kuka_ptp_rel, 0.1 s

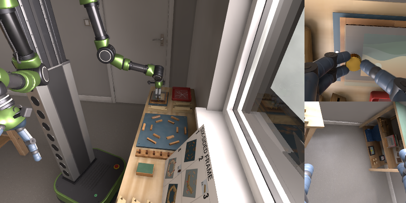R joints 52 -17 135 22 -109 23, 346 -473 347, 53 -50 -68, 8 -77 63, 126, tips 0 -75 146, 12 74 147, -12 74 147. L joints 27 2 72 -41 -70 -90, 392 454 57, 0 -1 -100, -24 97 -1, 15, tips 0 16 144, 12 -16 146, -12 -16 145. Torso joints 822. Base. Camera 806 -595 722, -34 77 -53, 91 41 0

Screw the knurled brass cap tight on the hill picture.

L: PTP_REL {A1 0.96, A2 -1.21, A3 1.31, A4 2.55, A5 5.14, A6 -8.01}
L: GRIP(0.5)
